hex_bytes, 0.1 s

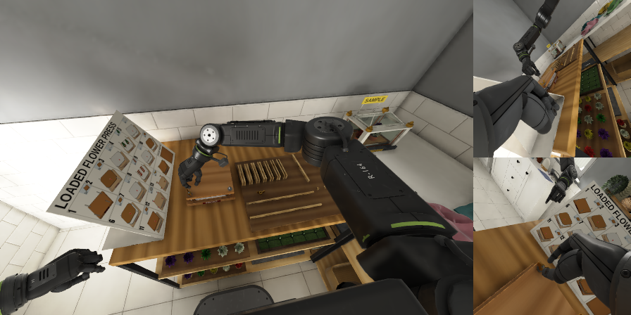R -153 462 315, -5 100 -3, -87 -6 -49, 5, tips 13 27 104, 13 52 105, 5 37 63, -8 34 56, -18 33 50. L -348 490 76, 30 92 25, -71 39 -59, 0, tips 17 -37 68, 15 -40 104, 5 -37 63, -9 -34 56, -19 -33 51. Base. Head -10 46. Camera 1397, 0 72 70, 100 0 0

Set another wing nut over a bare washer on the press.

7BD739778802809964F0E800800800800800800800800800800800800800800800800800800800800800FE5800800800800800800800800800800800800800800800800800800800800
